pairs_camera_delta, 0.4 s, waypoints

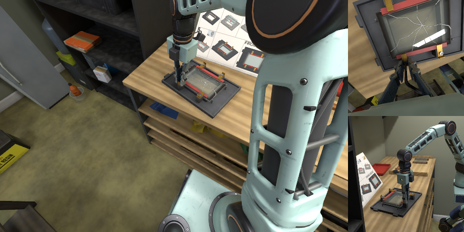R 29 -160 628, 1 53 84, 73 58 -37, 15. Base. Head 30 58. Camera 1392, 0 -53 -85

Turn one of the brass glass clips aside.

position x=+0 y=-2 z=-3 rotation rx=+0.1 ry=-0.1 rz=-0.1 grip=-15 | base forward=+0 left=+0 turn_left=+0.0
